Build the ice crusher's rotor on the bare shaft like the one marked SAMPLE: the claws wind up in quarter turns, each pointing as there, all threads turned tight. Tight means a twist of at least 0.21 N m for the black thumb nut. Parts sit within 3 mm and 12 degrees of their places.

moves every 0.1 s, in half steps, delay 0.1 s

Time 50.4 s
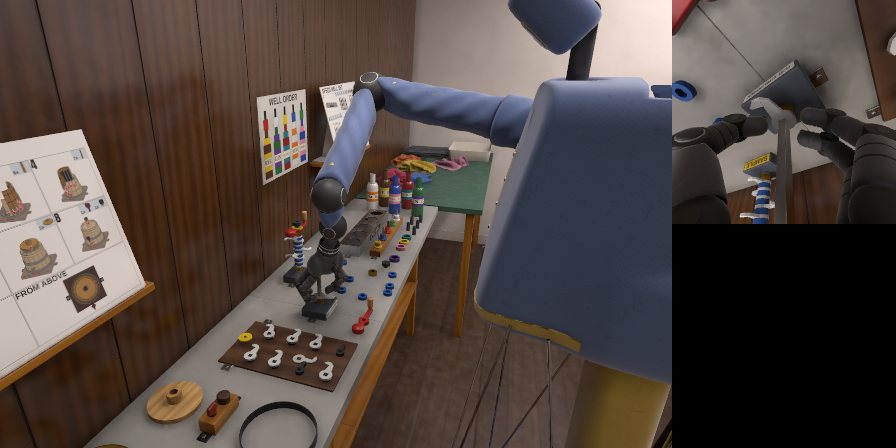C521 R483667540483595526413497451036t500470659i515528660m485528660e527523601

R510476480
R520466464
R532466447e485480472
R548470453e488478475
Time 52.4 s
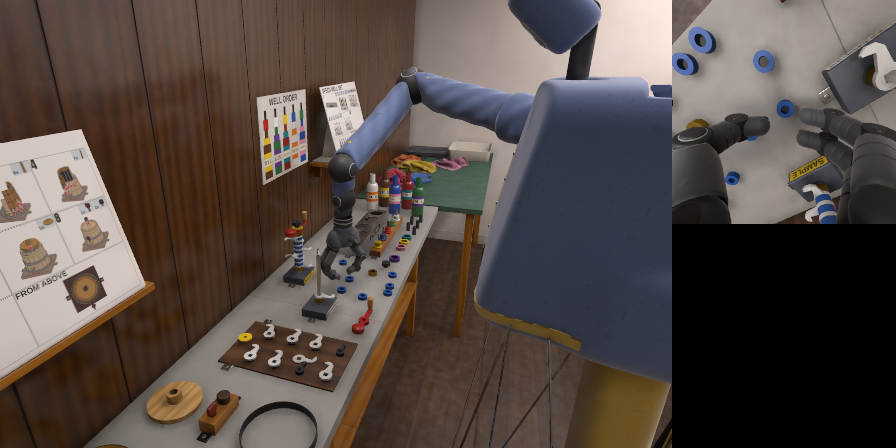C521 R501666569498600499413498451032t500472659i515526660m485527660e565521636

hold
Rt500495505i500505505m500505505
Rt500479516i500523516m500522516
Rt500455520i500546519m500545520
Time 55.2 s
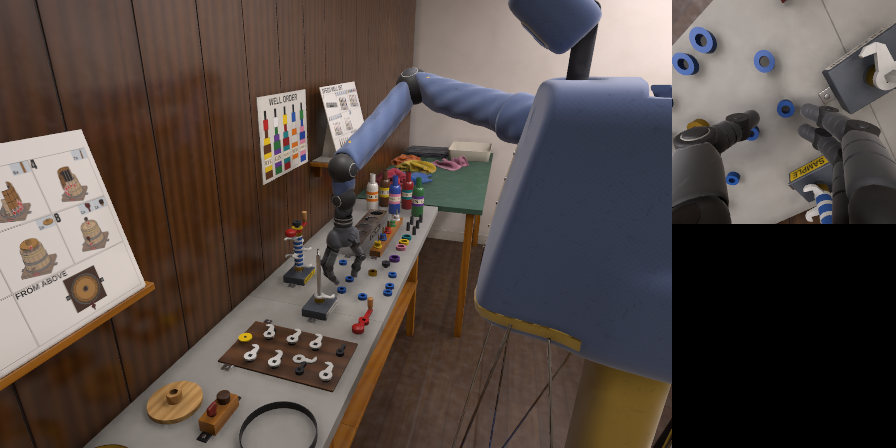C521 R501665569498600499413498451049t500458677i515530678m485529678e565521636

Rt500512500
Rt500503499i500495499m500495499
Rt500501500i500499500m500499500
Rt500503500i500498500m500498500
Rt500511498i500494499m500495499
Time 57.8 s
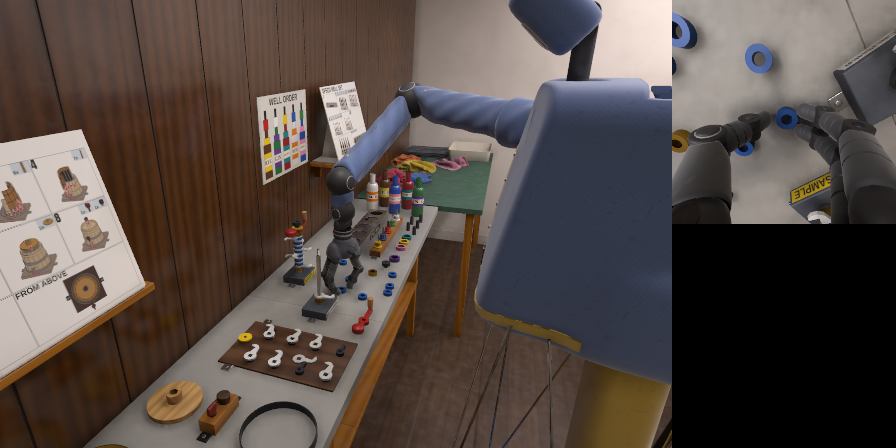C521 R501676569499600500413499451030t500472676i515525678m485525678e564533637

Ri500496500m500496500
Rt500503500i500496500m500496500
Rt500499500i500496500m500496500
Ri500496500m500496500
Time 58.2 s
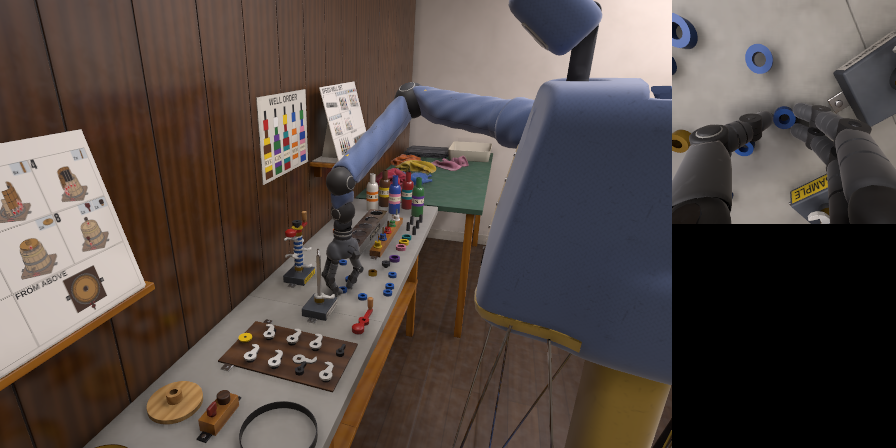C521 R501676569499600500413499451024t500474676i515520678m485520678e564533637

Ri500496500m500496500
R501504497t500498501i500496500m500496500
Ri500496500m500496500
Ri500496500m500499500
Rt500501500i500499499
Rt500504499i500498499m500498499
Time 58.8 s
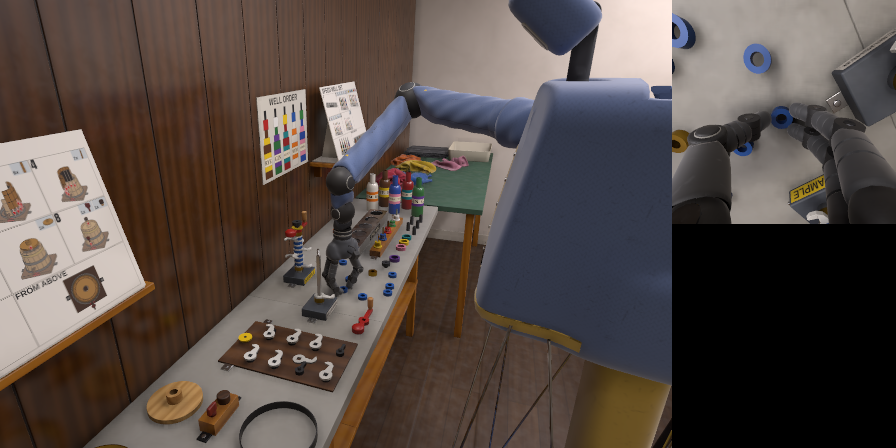C521 R501676569499600499413498451022t500472676i515516678m485516678e564533637

hold
Rm500497499
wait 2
R501494497
R501484497
R501468497i500497499
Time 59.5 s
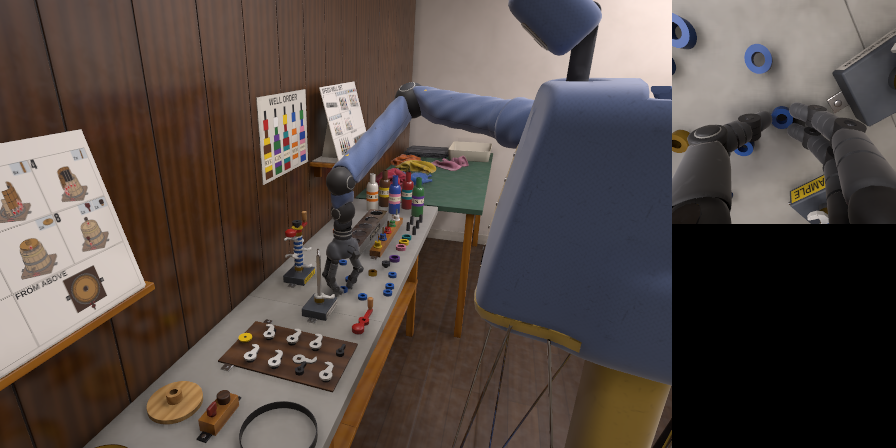C521 R501675569499600499413498451021t500472676i515516678m485516678e565533637

R501450497
R501424497e518452505
R500400496e521436503
R493380490e519426498
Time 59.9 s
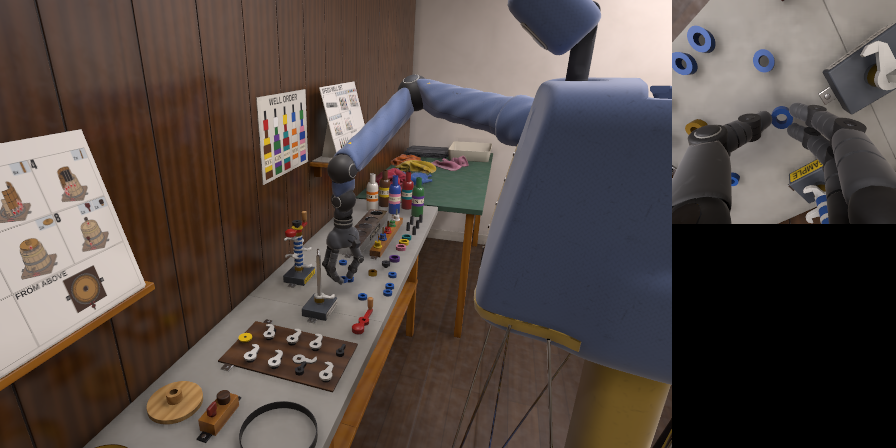C521 R501663569498600499413498451021t500472676i515516678m485515678e567527638

R487374482e509424487
R477374469501500497500e495424476
R469380457e482428466
R459392446501500497500e470436459
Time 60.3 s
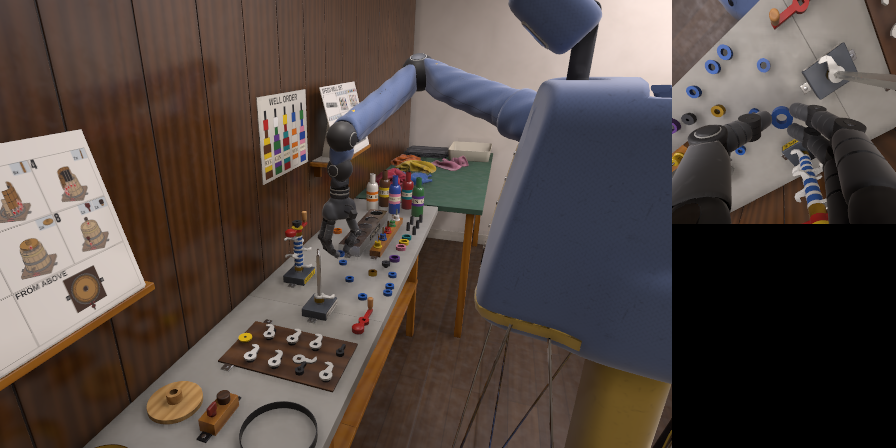C521 R498638565498600499413498451021t500472676i515516678m485515678e569510636

R451408439501500497500e456446450
R451438433e443468445
R448462432e440484449
R458482444
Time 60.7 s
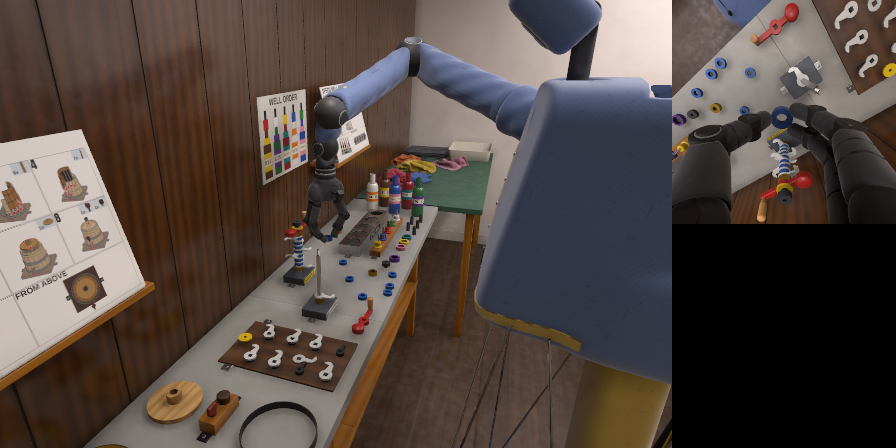C521 R488621552500600500413500451021t500472676i515516678m485515678e561498626

R472494460500500500500
R488498479
hold
hold
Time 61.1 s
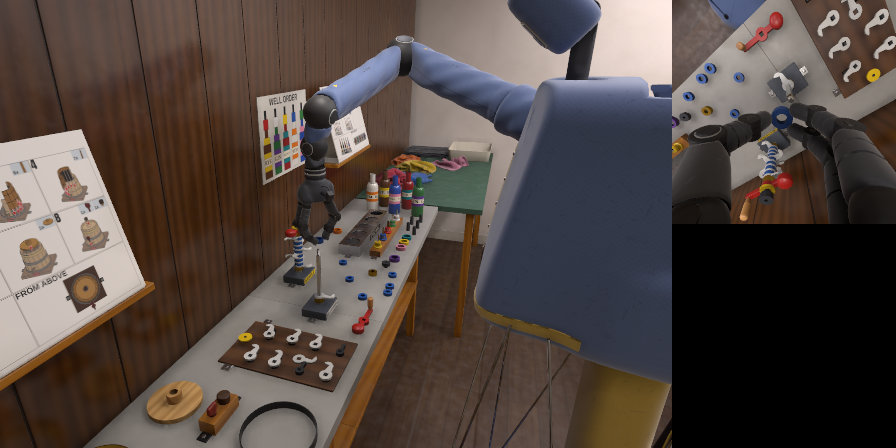C521 R483620545500600500413500451021t500472676i515516678m485515678e553497619

R501498497
hold
hold
hold
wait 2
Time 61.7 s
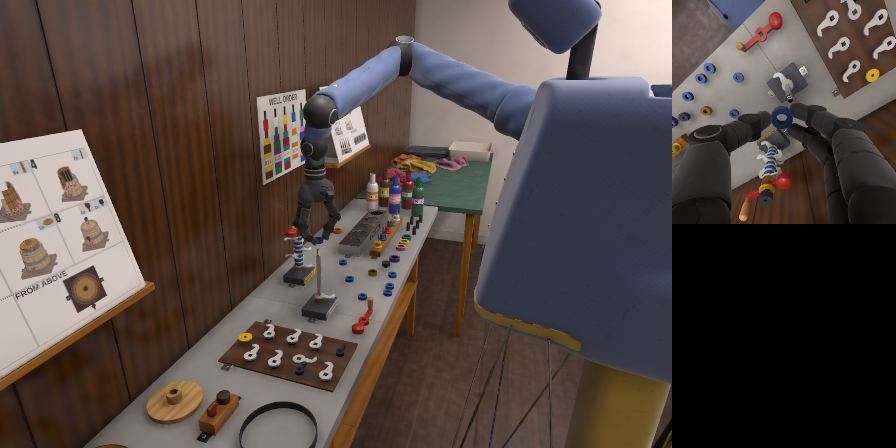C521 R482620545500600500413500451021t500472676i515516678m485515678e553497619

R500500480
R498504463
R499510465
R501514478
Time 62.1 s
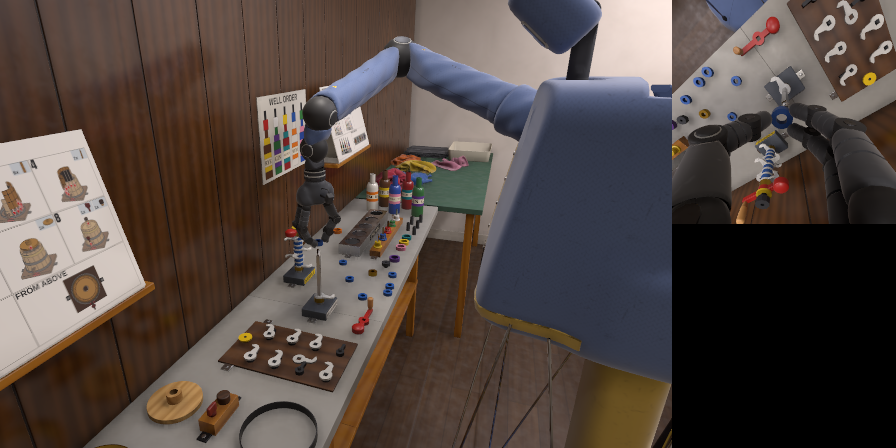C521 R482621541500600500413500451021t500472676i515516678m485515678e551498618

R502516490
R502518495e495508498
R501524497e493514499
R501530497
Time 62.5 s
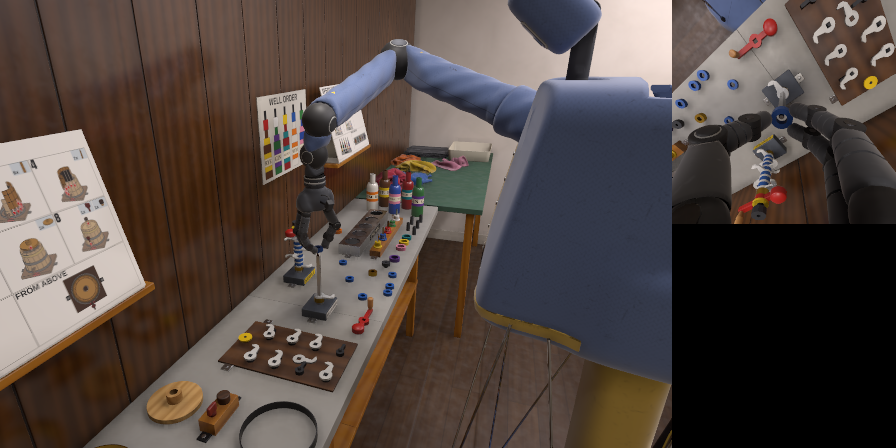C521 R482625540500600500413500451021t500472676i515516678m485515678e549500616

R501536497
R501538497501500502500
R502536495505500506500
R504536494513500514500
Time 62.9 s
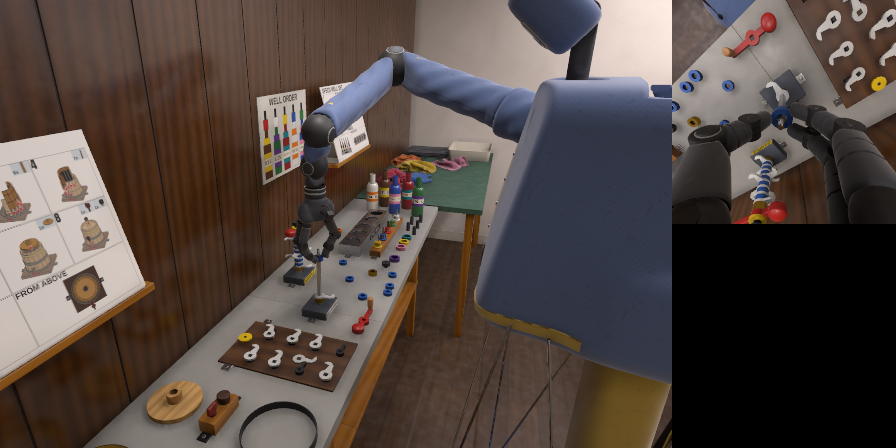C521 R482633540499600500413500451021t500472676i515516678m485515678e546504616

R506542493521500521500e470508474
R507548492526500527500
R506548490528500531500
R506550490525500530500
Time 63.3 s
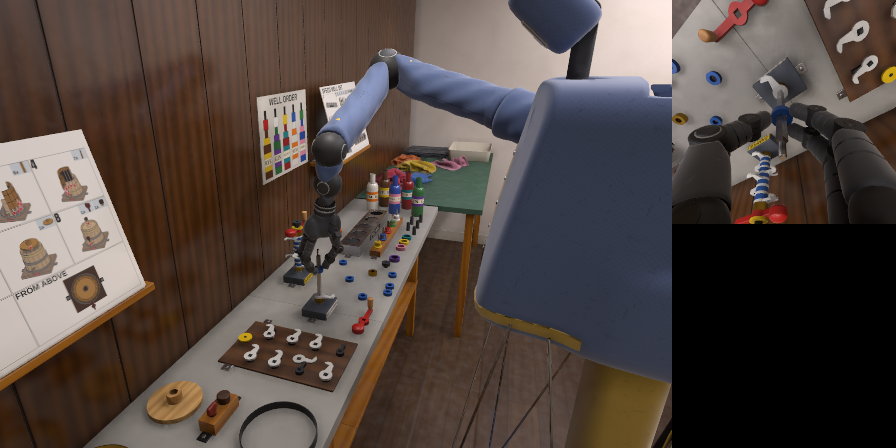C521 R483643539484598515413493451020t500473676i515516678m485515678e540506611

R504548494518498520500
R503550496510498511500t500504499e469534472
R501554497504500505500t500503500i500498500
R501552497t500501500i500499500
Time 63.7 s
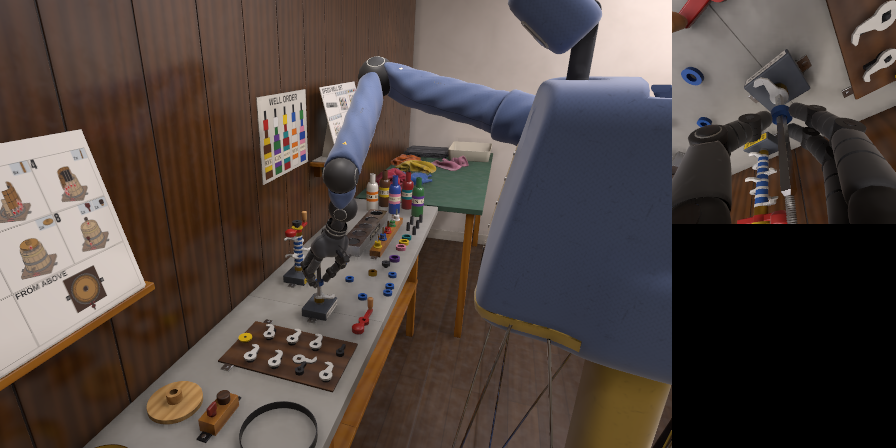C521 R483654539472593525415488449019t500473676i515516678m485513677e531512603

R501538497
R501522497t500503499
R501508497
hold
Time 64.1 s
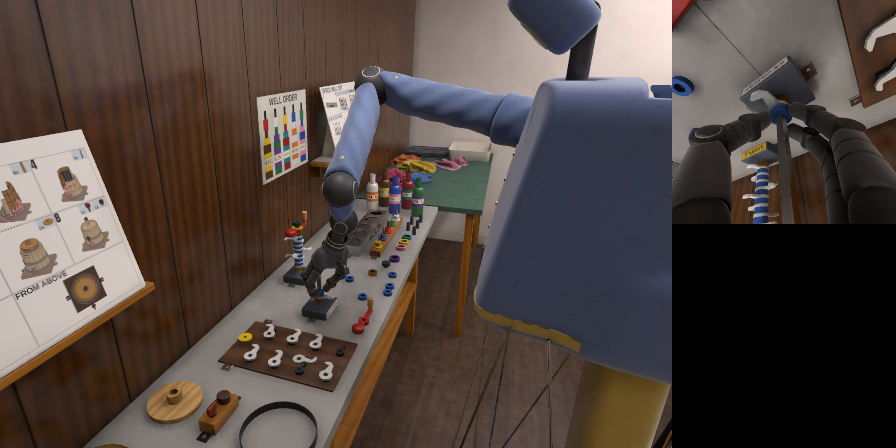C521 R483661539472592526415488449019t500473676i515516678m485513677e529519602

hold
Rt500502500
Rt500501500
Rt500499500i500501500m500501500
Rt500498500i500502500m500503500
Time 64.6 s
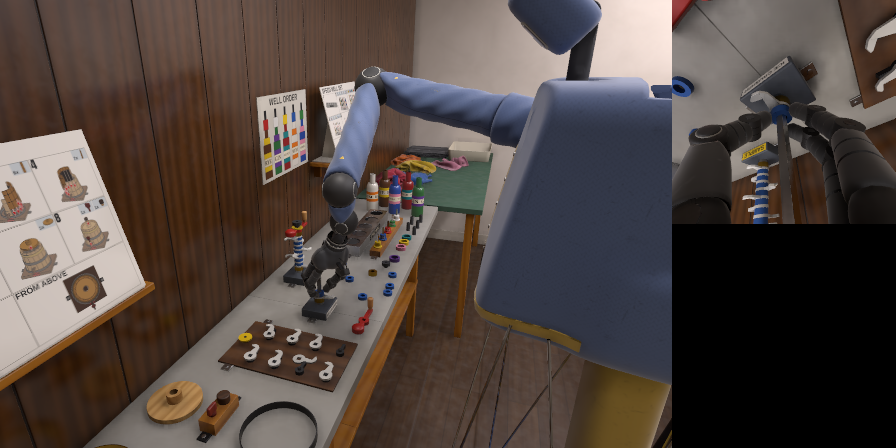C521 R483661539472592526415488449019t500472676i515516678m485513677e529519602

Rt500496500i500504500m500504500
Ri500504500m500504500
Rt500498500i500507500m500507500
Rt500501500i500507500m500509501
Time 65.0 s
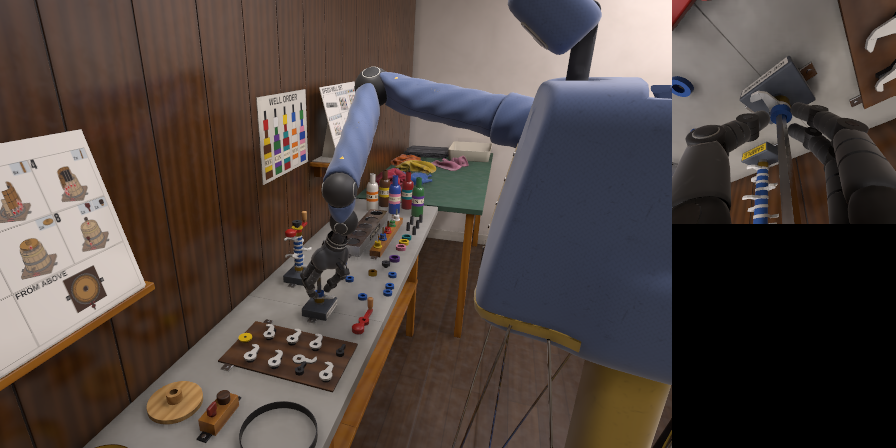C521 R483661539472592526415488449026t500469676i515519678m485517677e529519602

R502496495t500502500i500507500m500509501
R508482485t500503500
R513470472500502500500
R520468457499504498500t500501500
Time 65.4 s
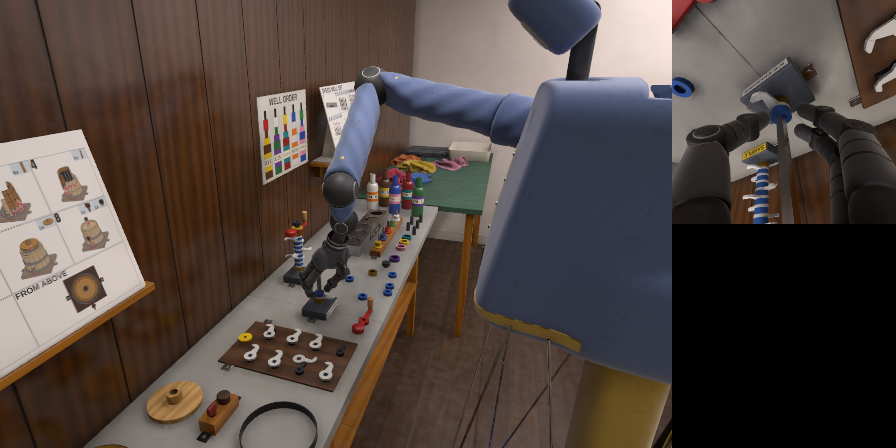C521 R484660538472592526415488449033t500470676i515527678m485526678e529518601

R516474446496506495500e483484468
R499482436495508494500
R472490427492512493500
R445498416489516490500
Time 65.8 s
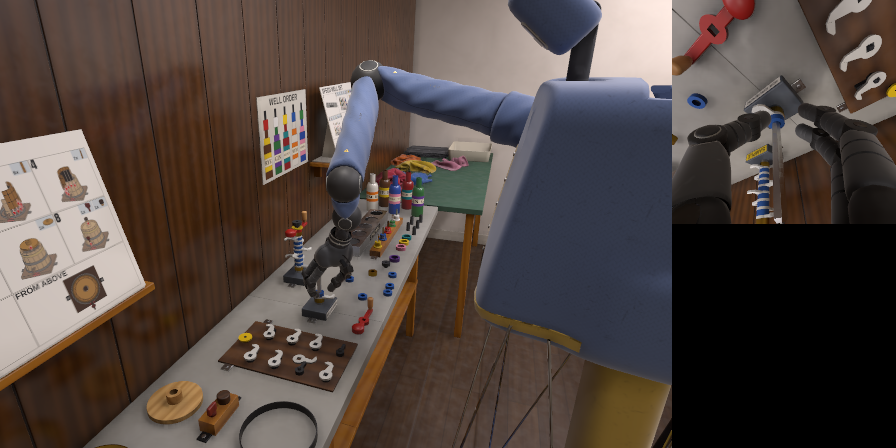C521 R486655528475594524412489453033t500471676i515527678m485527678e525515594

R424500410485520487500e463530449
R413502409483524488500e462530443
R408504408481524489500e464540448
R407506411481524489500e467548449
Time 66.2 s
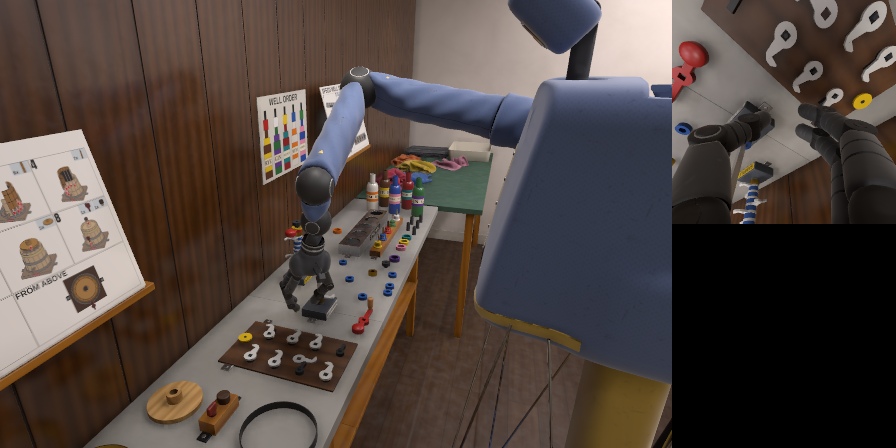C521 R472655510486597518406493467033t500471676i515528678m485527678e516520582

R407506416481524492500e469550448
R408508417481520493500e470546441
R413510424484518494500
R430516436488514497500
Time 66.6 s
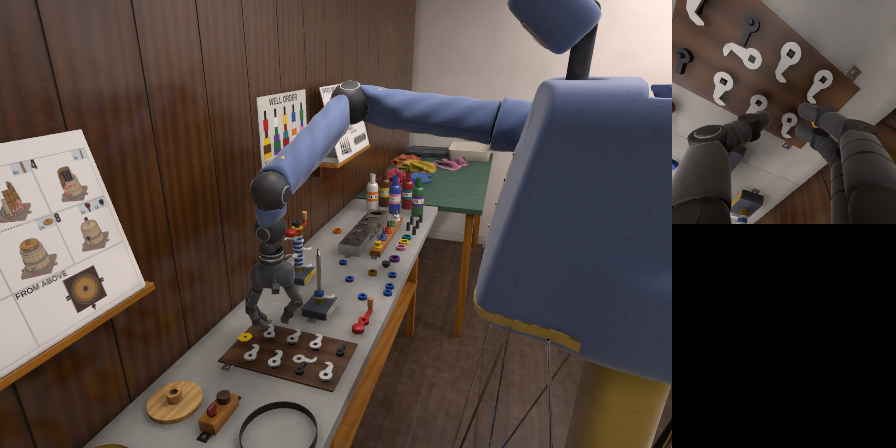C521 R453657491497600506401498484033t500471676i515528678m485527678e509529570

R448520451493508499500
R472526473496504502500
R490526487
R500518500
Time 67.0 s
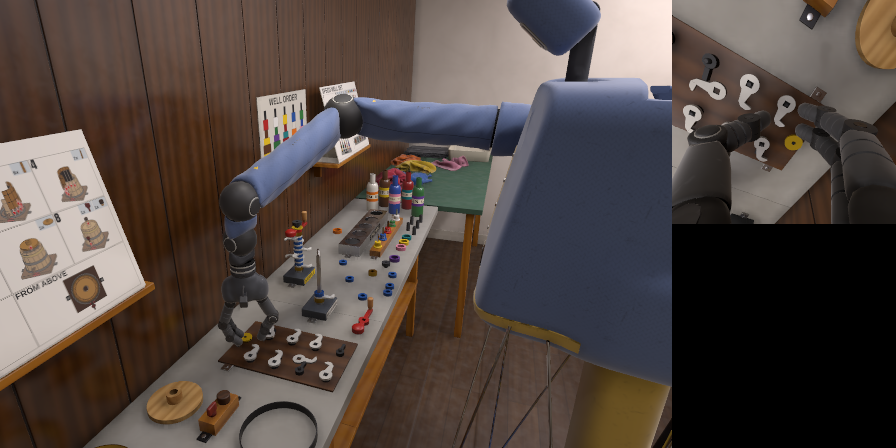C521 R441661481500600501400500491033t500471676i515528678m485527678e505537559

hold
hold
hold
hold
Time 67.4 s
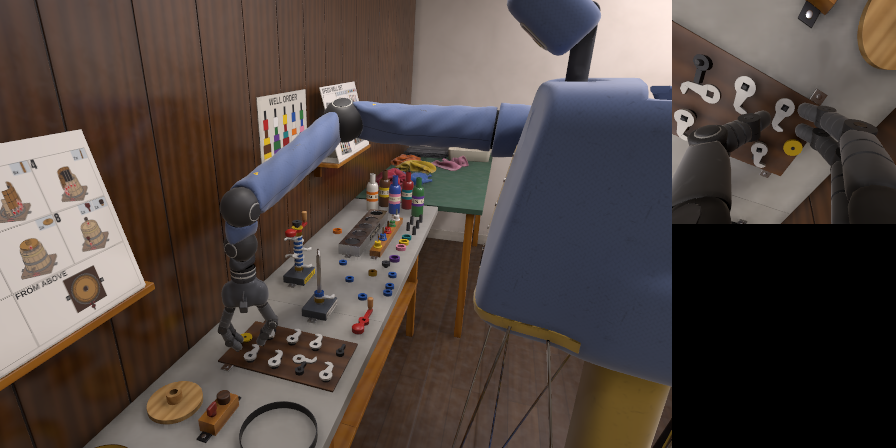C521 R441664481499600500400499492033t500471676i515528678m485527678e505538560

hold
hold
R501498502
hold
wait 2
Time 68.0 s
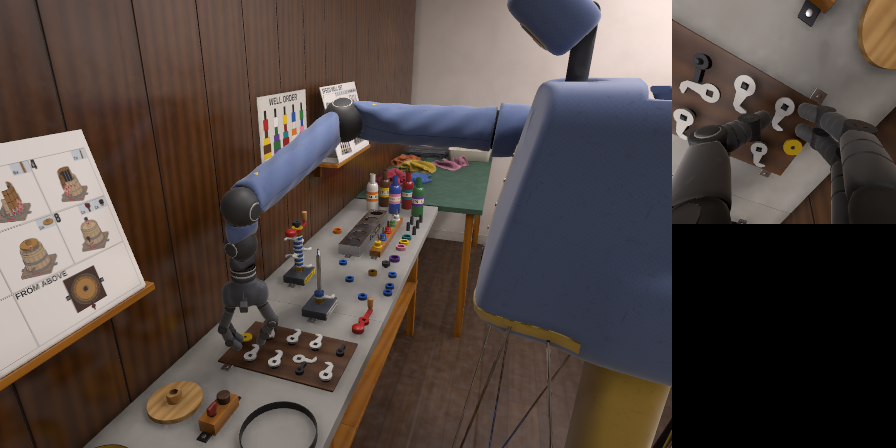C521 R441664481499600500400499492033t500471676i515528678m485527678e505538560

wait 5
R503504496497488499500t500499500i500501500m500501500e500496500
R504512494497474499500
R504516494496464500500
R504518494495462498500
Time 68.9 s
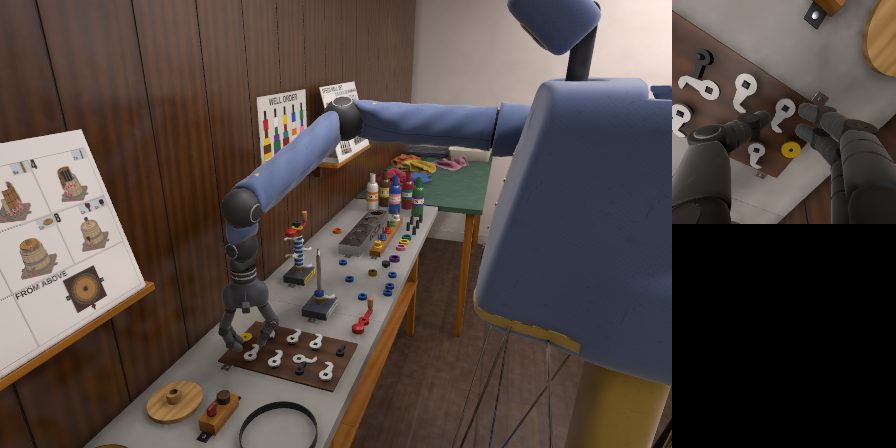C521 R441665481499600499401499483035t500471676i515528678m485528678e505537560

R504522498497474499500
R501524497498488501500
R501524497
R501522497500500500500t500503500i500496500m500496500
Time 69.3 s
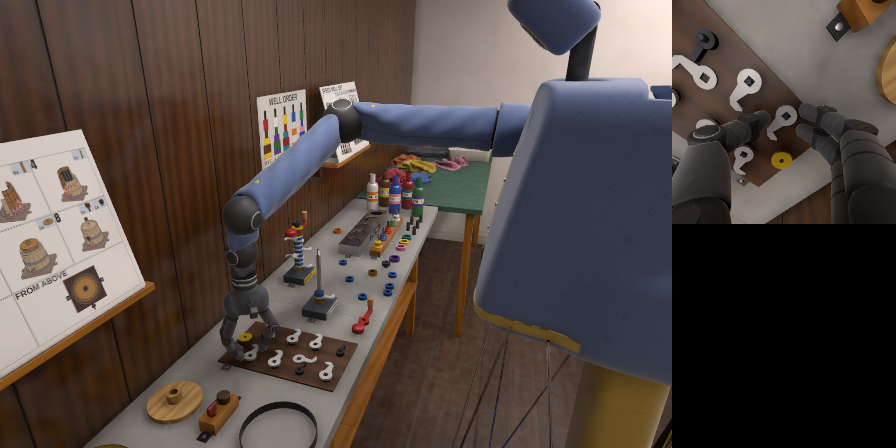C521 R441670480500600497407499465035t500470676i515528678m485528678e505540559

Rt500504500i500495500m500495500
R502502499t500504500
Rt500504500i500495500m500495500
Rt500504500i500495500m500495500
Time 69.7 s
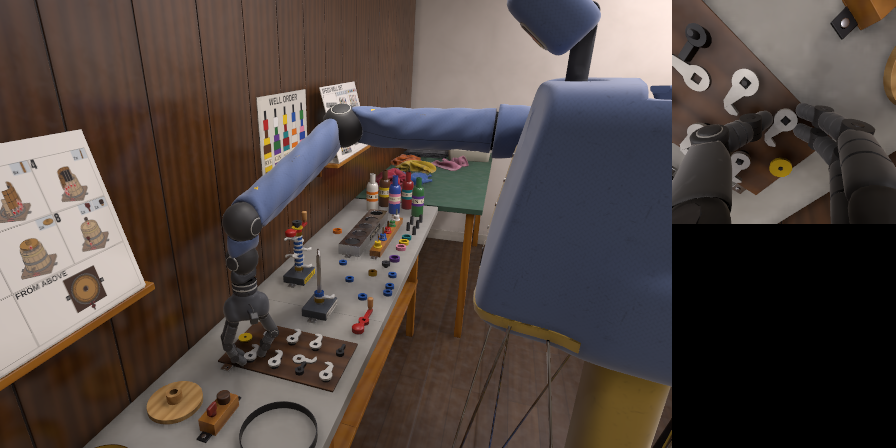C521 R441673480500600497407499464028t500474676i515524678m485524678e505542559

Rt500504500i500495500m500499500
Rt500501500i500499500m500499500
Rt500503499i500498499m500496499
Rt500506498i500496498m500494498
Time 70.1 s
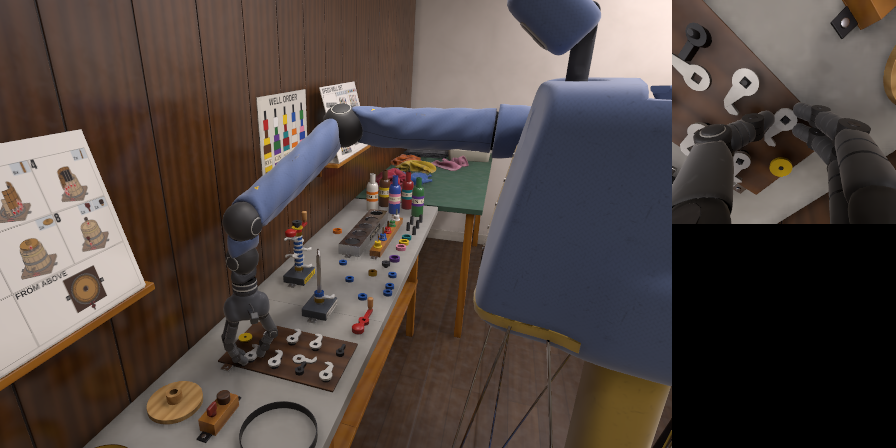C521 R441673480500600496407499465024t500476677i515521678m485523679e505542559

Rt500505498m500495498
Rt500506498i500496499m500494498
hold
hold
R501488497t500506498i500496499
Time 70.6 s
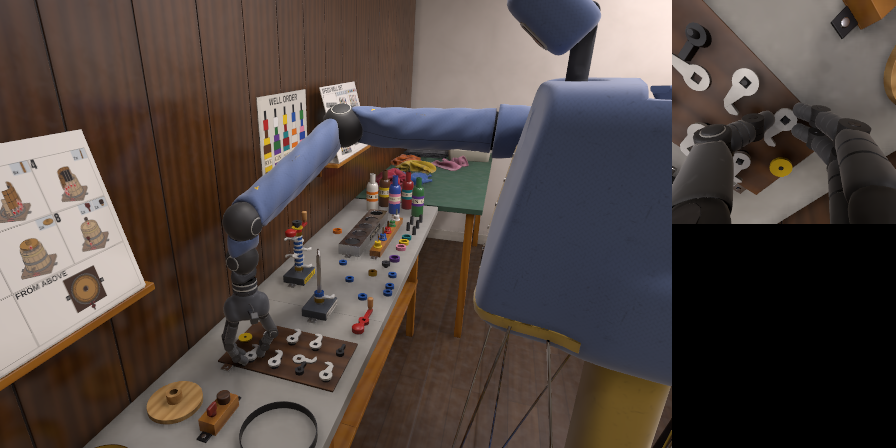C521 R441673480500600497407499465022t500476676i515521678m485522678e505542559

R501478497
R502474499
R502472499t500507498e501482502
R503458501i500495499e503474505
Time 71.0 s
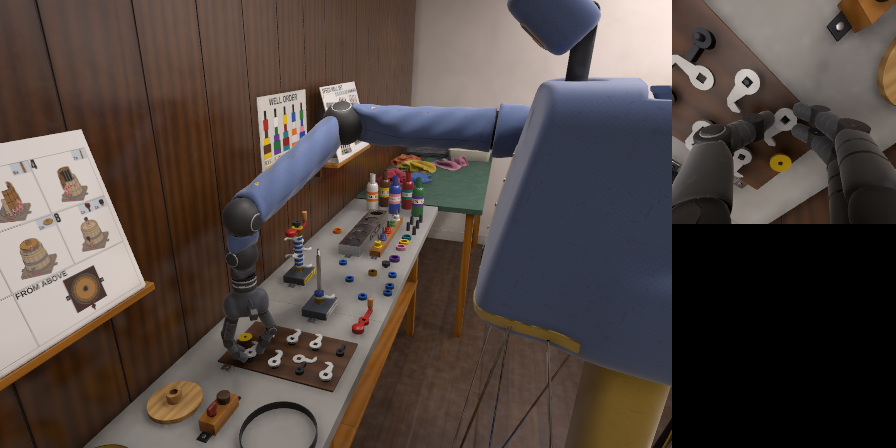C521 R441670480500600496407499465022t500476676i515521678m485522678e505540560

R504440505e506464513
R514416520e514448529
R523398535i500495498m500493498e523430544
R533386551t500508497
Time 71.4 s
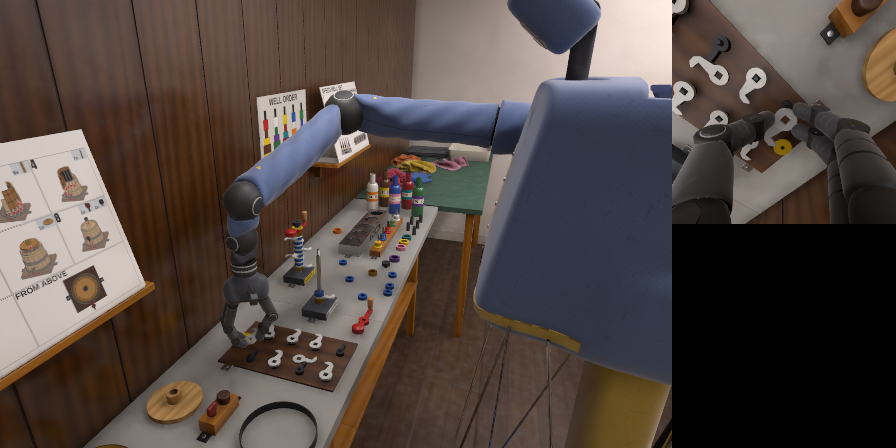C521 R442659482500600497406499465022t500477676i515521678m485522678e507532563

R541386563
R544388570501500497500
R545394572504500498500e549426565
R547400577e553428566
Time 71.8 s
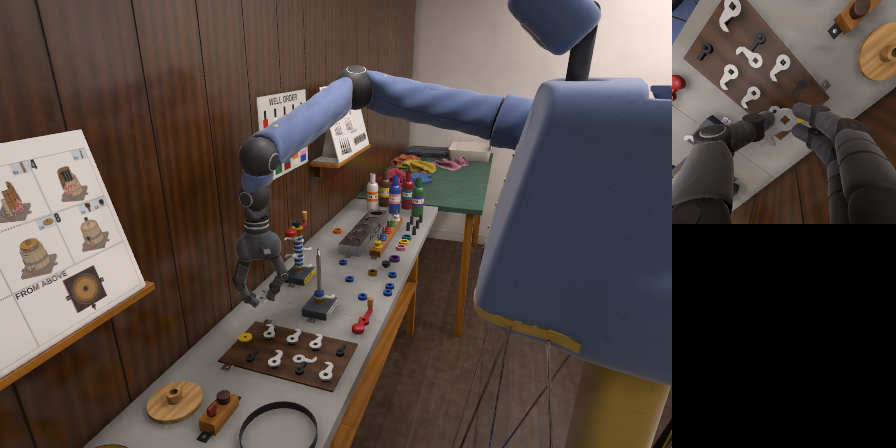C521 R450636494499600497407498465022t500477676i515520678m485522678e515516578

R552410582504500498500e561428568
R554432587503500496500e566420560
R557458588503500496500e565434558
R560486594e564468569
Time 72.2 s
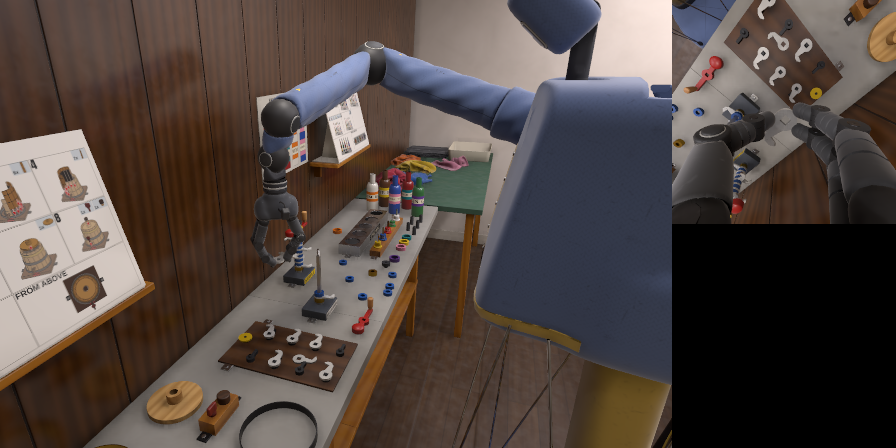C521 R460618511499600498407498464022t500477676i515520678m485522678e528499592

R561510597e564498578
R559526596e561512577
R553528583502500499500
R540522561
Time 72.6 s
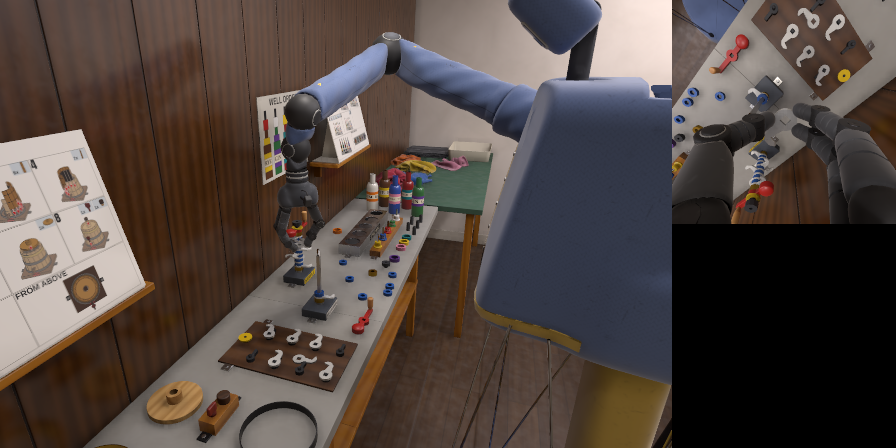C521 R472619532500600499407499465022t500477676i515520678m485522678e542496608

R526514536
R512506516
hold
hold
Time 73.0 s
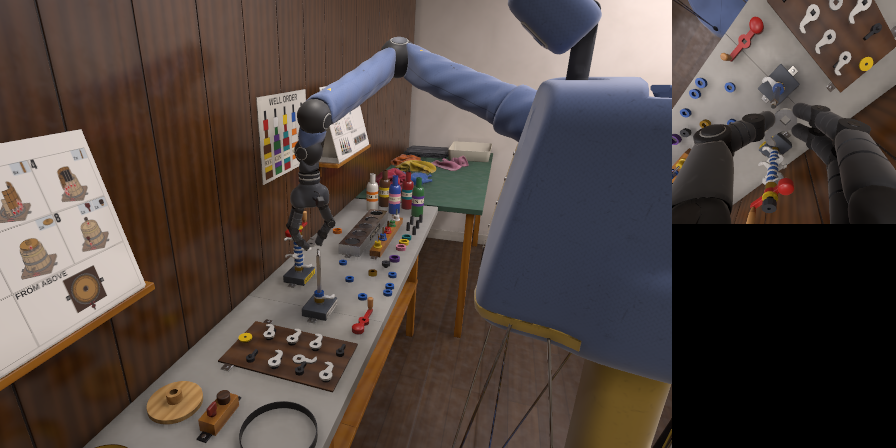C521 R478622542500600499407499464022t500477676i515520678m485522678e548498616

R501498497
hold
hold
hold
hold
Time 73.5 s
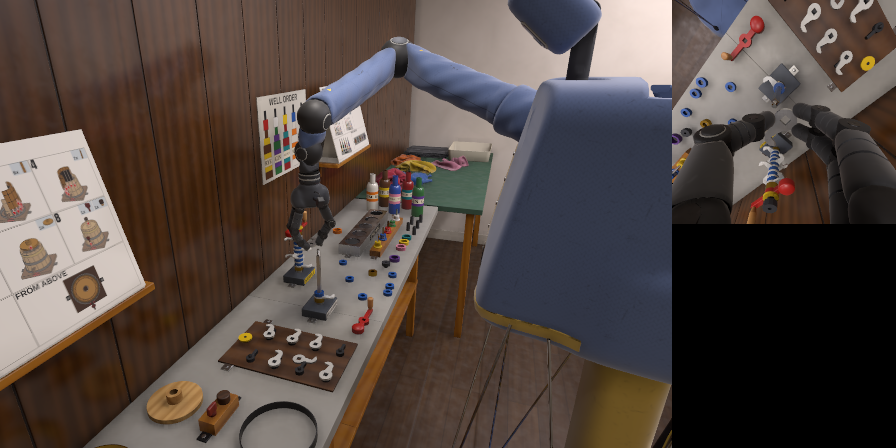C521 R478623542500600500407500465022t500477676i515520678m485522678e549498616

hold
R518500491
R532504487502502499500
R530508488
R516512492
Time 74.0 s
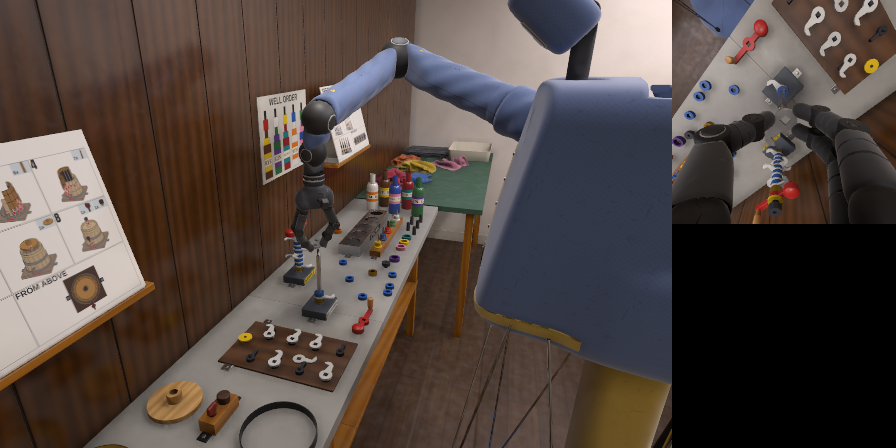C521 R482623540500600500406500465022t500477676i515520678m485522678e549498616

R506516495e501508506
R501518497
R499522498
R501526497
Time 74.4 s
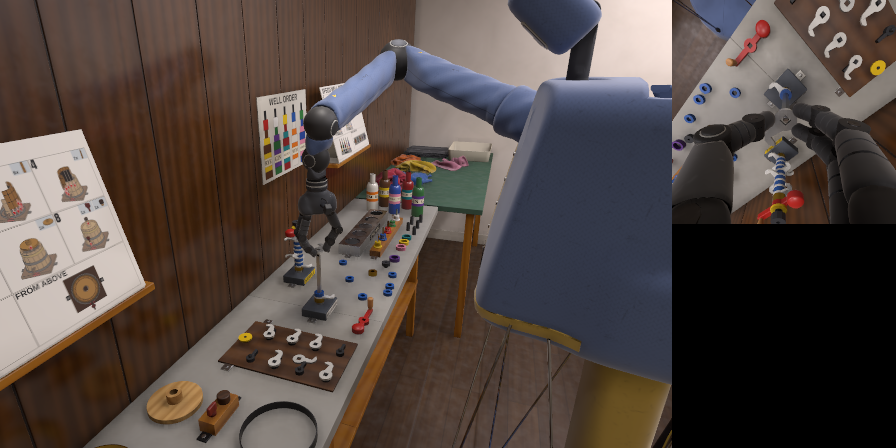C521 R484627540500600501406501465022t500477676i515520678m485522678e548500616

R501524497
R501520497
R501526497503500501500
R502534495508500503500
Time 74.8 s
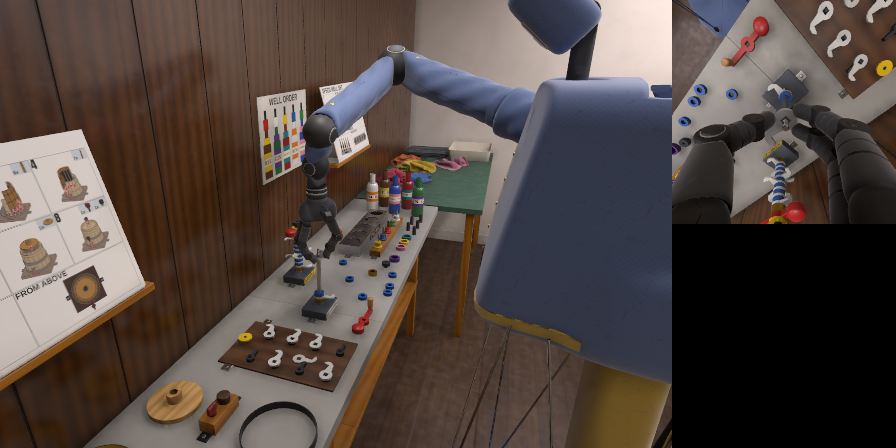C521 R484633540500600500406500465022t500477676i515521678m485522678e547504617

R504542494519500507500e461510465
R503548492527500511500e443504441
R502550490535500514500
R503550492535500514500
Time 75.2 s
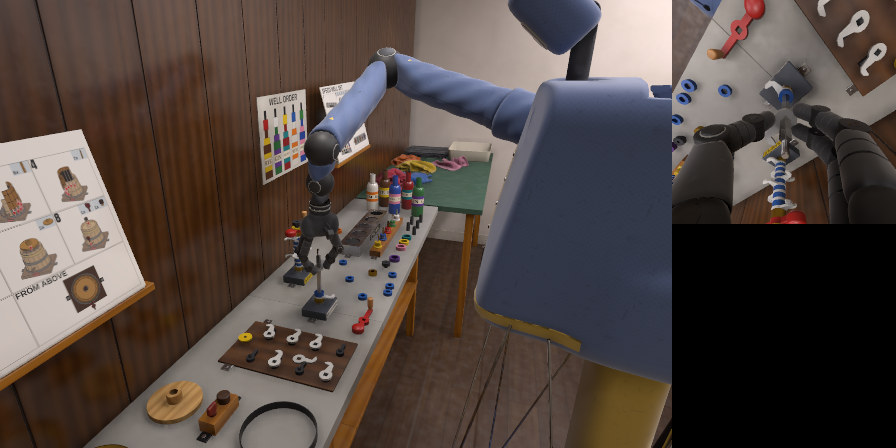C521 R484643540495599515406500466022t500477676i515521678m485522678e539506609

R501548493529500511500
R502548495522500509500
R501550497
R502550499505500502500t500507498i500496499m500494498e478536482
